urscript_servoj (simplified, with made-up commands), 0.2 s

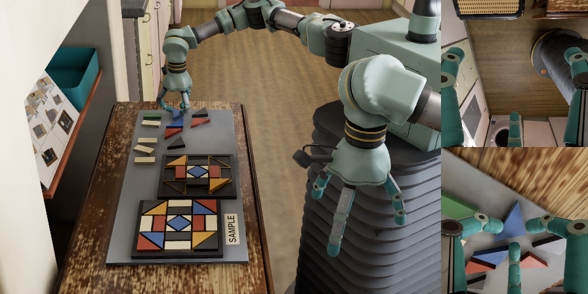R joints 77 92 -98 79 -109 83 -9, 303 -678 776, 0 0 -100, -88 48 0, 35, tips 0 -26 132, 22 12 133, -22 13 132. L joints 113 49 -90 101 -120 131 -84, 466 274 1053, 0 0 -100, 0 -100 0, 142, tips 0 82 147, 71 -41 147, -71 -41 147. Torso joints 288. Base. Camera 1002 745 1600, -44 -73 -52, -86 51 1
right: servoj([1.3492, 1.6140, -1.7044, 1.3792, -1.9074, 1.4436, -0.1610])
right: rq_move(192)
right: set_thumb([0.000, -0.026, 0.132])
right: set_index([0.022, 0.012, 0.133])
right: set_middle([-0.022, 0.013, 0.132])
left: servoj([1.9676, 0.8610, -1.5692, 1.7573, -2.0860, 2.2857, -1.4661])
left: rq_move(0)
left: set_thumb([0.000, 0.082, 0.147])
left: set_index([0.071, -0.041, 0.147])
left: set_middle([-0.071, -0.041, 0.147])
set_torso([0.288])
set_base([0.000, 0.000, 0.0000])

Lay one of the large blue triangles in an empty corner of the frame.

right: servoj([1.3381, 1.6078, -1.7147, 1.3722, -1.8918, 1.4177, -0.1541])
right: set_thumb([0.000, -0.025, 0.132])
right: set_index([0.022, 0.013, 0.133])
right: set_middle([-0.021, 0.012, 0.132])
set_base([0.000, 0.000, -0.0002])
